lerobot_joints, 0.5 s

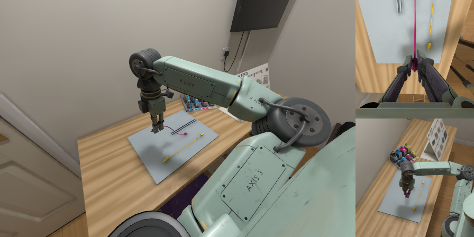R joints 89 111 -67 118 -60 99 118, 569 -152 184, 0 0 -100, -99 -12 0, 11. Torso joints 594. Base. Head -32 41. Camera 228 -44 532, 64 -39 -66, -52 -85 0
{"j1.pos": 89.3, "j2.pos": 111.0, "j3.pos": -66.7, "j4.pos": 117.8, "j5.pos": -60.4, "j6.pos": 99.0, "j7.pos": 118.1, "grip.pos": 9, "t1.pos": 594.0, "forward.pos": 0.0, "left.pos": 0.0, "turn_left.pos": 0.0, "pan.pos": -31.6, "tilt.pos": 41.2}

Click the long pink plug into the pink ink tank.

{"j1.pos": 88.9, "j2.pos": 110.6, "j3.pos": -64.1, "j4.pos": 105.3, "j5.pos": -61.9, "j6.pos": 107.4, "j7.pos": 92.5, "grip.pos": 6, "t1.pos": 594.1, "forward.pos": -0.1, "left.pos": 0.2, "turn_left.pos": 0.0, "pan.pos": -31.6, "tilt.pos": 41.2}
